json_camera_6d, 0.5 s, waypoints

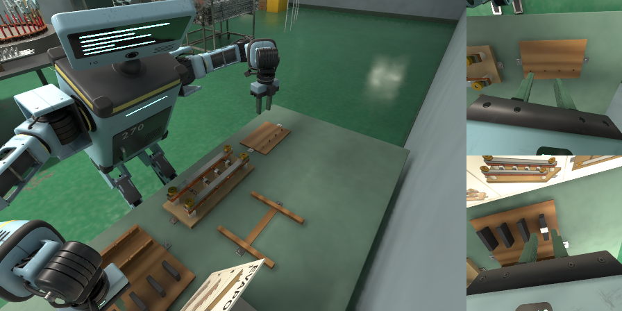R -260 345 537, 2 76 65, -62 52 -59, 27. L 126 -193 1028, 2 76 65, 80 -40 44, 41. Base. Camera 674, -2 -76 -65
{"right": {"position": [-0.260, 0.345, 0.537], "rotation": [0.784, 0.391, -0.483, -0.621, 0.519, -0.588], "gripper": 0.027}, "left": {"position": [0.126, -0.193, 1.028], "rotation": [-0.598, -0.510, 0.618, 0.801, -0.401, 0.445], "gripper": 0.041}, "base": [0.000, 0.000, 0.000]}

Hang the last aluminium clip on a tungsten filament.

{"right": {"position": [-0.260, 0.356, 0.547], "rotation": [0.783, 0.389, -0.485, -0.621, 0.517, -0.589], "gripper": 0.027}, "left": {"position": [0.126, -0.193, 1.028], "rotation": [-0.598, -0.509, 0.619, 0.801, -0.401, 0.445], "gripper": 0.041}, "base": [0.000, 0.000, 0.000]}
